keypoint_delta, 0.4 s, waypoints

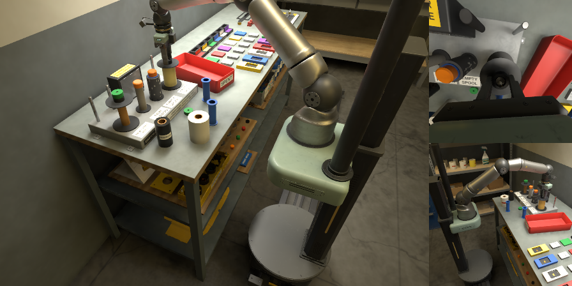R -209 518 1118, 0 100 0, 22 0 97, 36. Base. Camera 1546, -1 67 74, 100 1 0

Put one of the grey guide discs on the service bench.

R505457499502499510497500490 B500500500
